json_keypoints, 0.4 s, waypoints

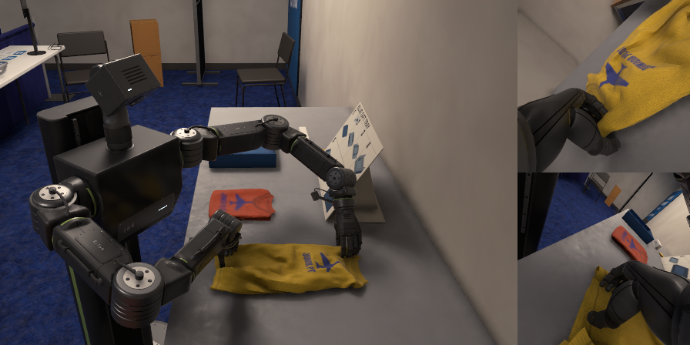R 277 117 14, 0 0 -100, -61 79 0, 43, tips 13 11 104, 18 67 106, 3 67 105, -10 68 102, -23 69 92. L 524 356 14, 0 -1 -100, -68 73 -1, 44, tips 13 -11 104, 17 -67 105, 3 -68 105, -10 -68 102, -23 -69 92. Base. Camera 933 -640 808, -51 72 -46, 82 58 1
{"right": {"points": [276.9, 116.9, 133.6, 296.2, 92.3, 13.5, 257.6, 142.6, 13.7], "thumb": [12.8, 11.1, 104.0], "index": [17.5, 66.9, 105.8], "middle": [3.2, 67.3, 105.5], "ring": [-10.1, 67.8, 101.8], "little": [-23.0, 69.3, 92.0]}, "left": {"points": [523.1, 356.8, 134.0, 501.9, 379.4, 13.7, 545.4, 332.6, 14.2], "thumb": [12.8, -11.1, 104.3], "index": [17.4, -67.4, 105.3], "middle": [2.8, -67.8, 105.0], "ring": [-10.4, -67.7, 102.4], "little": [-23.2, -69.5, 91.6]}, "base": [0.0, 0.0, 0.000]}

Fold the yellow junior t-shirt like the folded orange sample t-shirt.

{"right": {"points": [277.5, 117.2, 132.1, 293.5, 96.6, 12.1, 261.7, 137.9, 12.1], "thumb": [13.0, 16.3, 104.7], "index": [17.5, 60.5, 105.8], "middle": [3.2, 61.1, 105.4], "ring": [-10.1, 62.8, 101.8], "little": [-23.0, 64.3, 92.0]}, "left": {"points": [523.4, 356.4, 131.9, 505.2, 375.6, 11.9, 541.4, 336.7, 11.9], "thumb": [12.8, -16.3, 104.4], "index": [17.4, -62.4, 105.3], "middle": [3.8, -62.8, 105.0], "ring": [-10.3, -61.2, 102.4], "little": [-23.1, -61.3, 91.6]}, "base": [0.1, 0.1, 0.000]}
